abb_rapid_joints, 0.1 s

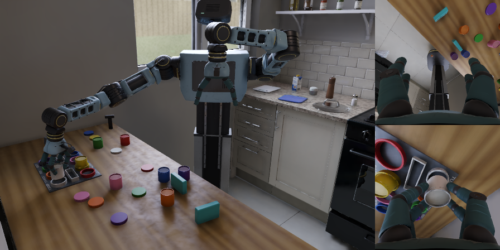R joints 48 51 -27 44 43 -89 -5, 489 -613 82, -5 -17 -98, 96 -28 0, 31, tips 19 -23 131, 19 24 131, -19 25 131, -19 -24 131. L joints 118 13 -96 73 -64 98 -29, 485 19 379, 0 0 -100, 0 -100 0, 112, tips 19 66 131, 19 -66 131, -19 -66 131, -19 66 131. Torso joints 812. Base. Camera 1446 31 648, -93 -11 -35, -11 99 0
T_ROB_R: MoveAbsJ [48.3,51.3,-27.1,44.1,42.9,-89.1,-4.9], vmax, fine, tool0;
T_ROB_R: g_MoveTo 31.1;
T_ROB_R: Set_thumb [18.9,-23.1,130.5];
T_ROB_R: Set_index [18.6,24.3,130.9];
T_ROB_R: Set_middle [-18.6,24.6,131.0];
T_ROB_R: Set_ring [-18.6,-24.5,131.2];
T_ROB_L: MoveAbsJ [118.3,12.9,-96.5,73.4,-63.7,97.8,-29.1], vmax, fine, tool0;
T_ROB_L: g_MoveTo 111.7;
T_ROB_L: Set_thumb [18.6,66.1,131.0];
T_ROB_L: Set_index [18.6,-66.1,131.0];
T_ROB_L: Set_middle [-18.6,-66.1,131.0];
T_ROB_L: Set_ring [-18.6,66.1,131.0];
Set_torso [812.1];
Set_base [0.0,0.0,0.0];

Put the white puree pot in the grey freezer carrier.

T_ROB_R: MoveAbsJ [48.0,51.0,-27.3,43.9,42.5,-88.1,-5.0], vmax, fine, tool0;
T_ROB_R: g_MoveTo 16.6;
T_ROB_R: Set_thumb [18.7,-13.7,128.0];
T_ROB_R: Set_index [18.6,8.9,126.4];
T_ROB_R: Set_middle [-18.6,9.4,126.6];
T_ROB_R: Set_ring [-18.6,-8.6,126.5];
T_ROB_L: MoveAbsJ [118.2,12.8,-96.5,73.3,-63.7,97.9,-29.2], vmax, fine, tool0;
Set_base [-0.1,0.0,0.0];
